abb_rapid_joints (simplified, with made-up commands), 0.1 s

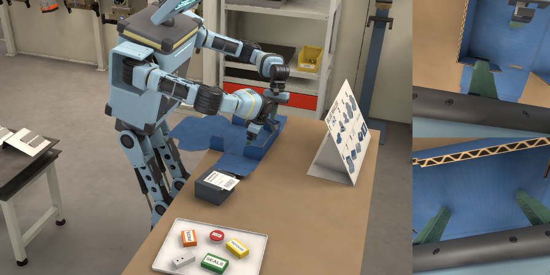R joints 97 10 -107 74 -81 76 61, 461 -36 17, -21 0 -98, 1 -100 0, 110. L joints 81 30 -70 87 78 -84 -41, 519 112 88, 0 -26 -96, -100 5 -2, 0. Torso joints 487. Base. Camera 961 -1820 1148, -32 80 -51, 93 37 0
T_ROB_R: MoveAbsJ [96.7,10.4,-107.0,73.5,-81.1,76.0,60.8], v10, fine, tool0;
T_ROB_R: g_MoveTo 109.7;
T_ROB_L: MoveAbsJ [80.9,29.8,-70.1,86.8,78.3,-83.8,-40.9], v10, fine, tool0;
T_ROB_L: g_MoveTo 0.0;
Set_torso [487.5];
Set_base [0.0,0.0,0.0];

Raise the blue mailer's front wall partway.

T_ROB_R: MoveAbsJ [96.1,10.1,-107.3,72.9,-81.3,75.5,60.5], v80, fine, tool0;
T_ROB_L: MoveAbsJ [80.5,30.2,-70.0,88.0,78.5,-84.1,-40.3], v150, fine, tool0;
Set_torso [486.6];
Set_base [0.1,-0.1,0.0];
